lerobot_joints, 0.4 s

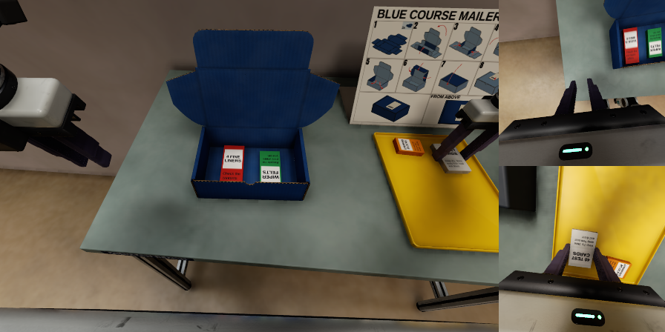R joints 90 52 -111 49 -76 75 -7, 541 -522 19, 0 0 -100, -2 100 0, 57. L joints 104 72 -87 135 92 -92 63, 374 273 192, 26 0 -97, 0 -100 0, 28. Torso joints 387. Base. Head 2 54. Camera 143 2 496, 59 2 -81, 3 -100 0
{"right_j1.pos": 89.9, "right_j2.pos": 52.4, "right_j3.pos": -110.8, "right_j4.pos": 48.6, "right_j5.pos": -75.7, "right_j6.pos": 74.6, "right_j7.pos": -6.7, "right_grip.pos": 45, "left_j1.pos": 104.4, "left_j2.pos": 72.1, "left_j3.pos": -86.7, "left_j4.pos": 134.8, "left_j5.pos": 91.8, "left_j6.pos": -92.1, "left_j7.pos": 62.9, "left_grip.pos": 22, "t1.pos": 386.5, "forward.pos": 0.0, "left.pos": 0.0, "turn_left.pos": 0.0, "pan.pos": 1.6, "tilt.pos": 53.9}

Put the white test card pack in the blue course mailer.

{"right_j1.pos": 93.1, "right_j2.pos": 53.6, "right_j3.pos": -110.3, "right_j4.pos": 50.7, "right_j5.pos": -76.9, "right_j6.pos": 77.6, "right_j7.pos": -13.6, "right_grip.pos": 37, "left_j1.pos": 104.4, "left_j2.pos": 72.4, "left_j3.pos": -86.7, "left_j4.pos": 134.9, "left_j5.pos": 91.8, "left_j6.pos": -92.0, "left_j7.pos": 62.8, "left_grip.pos": 22, "t1.pos": 386.8, "forward.pos": 0.0, "left.pos": 0.0, "turn_left.pos": 0.0, "pan.pos": 1.7, "tilt.pos": 53.7}
